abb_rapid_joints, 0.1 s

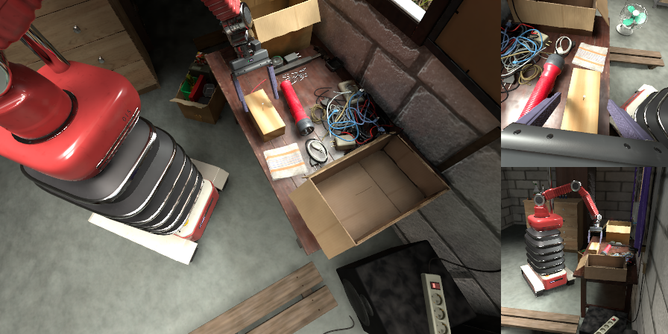R joints -56 64 87 132 -47 140, 466 393 96, 39 -39 -83, -71 -71 0, 114. Camera 696 -145 791, -22 36 -91, 93 36 -9
MoveAbsJ [-55.9,64.0,87.3,132.0,-47.1,140.0], vmax, fine, tool0;
g_MoveTo 114.0;

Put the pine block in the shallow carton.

MoveAbsJ [-54.6,68.1,85.2,129.6,-45.1,141.7], vmax, fine, tool0;
